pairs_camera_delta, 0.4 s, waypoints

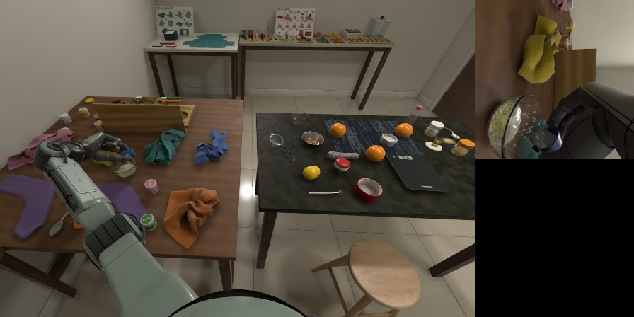R -455 -19 841, 64 20 74, -52 -59 61, 31, tips 20 28 149, 31 79 150, 8 78 150, -13 51 67. Base. Head 0 44. Camera 666, 0 -72 -70

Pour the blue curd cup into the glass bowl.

grip=-15 thumb thumb_x=+2 thumb_y=+14 thumb_z=-3 index index_x=-2 index_y=-9 index_z=-2 middle middle_x=+0 middle_y=-3 middle_z=-1 ring ring_x=+0 ring_y=+0 ring_z=+0
